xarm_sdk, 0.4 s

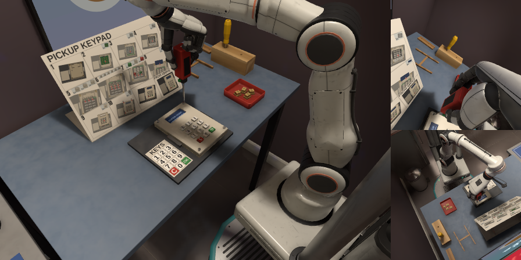R 566 102 1074, 0 2 -100, 11 -99 -2, 35, tips 21 37 176, 34 93 178, 9 94 178, -14 61 80, -31 59 72. Base. Camera -52 531 1542, 54 -43 -73, -61 -79 1
arm.set_servo_cartesian([566.3, 102.4, 1074.0, -178.9, 0.0, 6.1])
arm.set_gripper_position(221)
arm.move_thumb(21.0, 37.2, 176.3)
arm.move_index(33.6, 93.5, 178.2)
arm.move_middle(8.8, 94.5, 177.9)
arm.move_ring(-14.1, 60.9, 79.9)
arm.move_little(-30.9, 59.2, 72.4)
base.move(0.0, 0.0, 0.0)

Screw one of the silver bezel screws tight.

arm.set_servo_cartesian([568.4, 102.1, 1070.7, -178.9, -0.6, 6.1])
arm.set_gripper_position(131)
arm.move_thumb(24.5, 75.2, 163.3)
arm.move_index(30.8, 72.4, 171.8)
arm.move_middle(8.0, 75.4, 170.5)
arm.move_ring(-14.3, 61.3, 79.5)
arm.move_little(-30.1, 58.7, 72.9)
base.move(0.1, -0.1, 0.0)
